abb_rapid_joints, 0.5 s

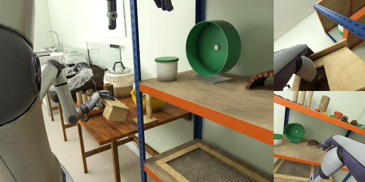R joints -71 -24 103 -59 89 75, 289 -233 1334, 37 23 -90, 91 -28 31, 106, tips 16 -12 136, 28 115 137, 6 116 138, -18 116 134. L joints 46 48 125 -57 -103 -15, 532 463 878, 95 -10 -28, -28 4 -96, 2, tips 17 -42 135, 23 -60 137, 5 -62 137, -13 -64 132. Camera -8 -684 1314, 51 81 -29, 84 -54 -6
T_ROB_R: MoveAbsJ [-71.0,-23.8,102.9,-58.7,89.0,75.0], vmax, fine, tool0;
T_ROB_R: g_MoveTo 105.6;
T_ROB_R: Set_thumb [16.4,-12.2,135.7];
T_ROB_R: Set_index [28.4,114.7,137.3];
T_ROB_R: Set_middle [5.5,115.8,137.9];
T_ROB_R: Set_ring [-17.6,115.8,133.9];
T_ROB_L: MoveAbsJ [45.7,47.9,124.6,-56.8,-103.2,-14.8], vmax, fine, tool0;
T_ROB_L: g_MoveTo 2.1;
T_ROB_L: Set_thumb [16.6,-42.4,135.1];
T_ROB_L: Set_index [23.2,-59.8,137.5];
T_ROB_L: Set_middle [5.5,-62.3,136.5];
T_ROB_L: Set_ring [-13.0,-64.5,132.1];

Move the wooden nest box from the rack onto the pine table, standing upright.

T_ROB_L: MoveAbsJ [44.3,50.8,123.2,-55.7,-103.8,-16.1], vmax, fine, tool0;
T_ROB_L: g_MoveTo 0.0;
T_ROB_L: Set_thumb [18.5,-55.4,130.1];
T_ROB_L: Set_index [22.2,-48.8,132.5];
T_ROB_L: Set_middle [5.5,-58.6,134.9];
T_ROB_L: Set_ring [-13.1,-61.7,130.9];
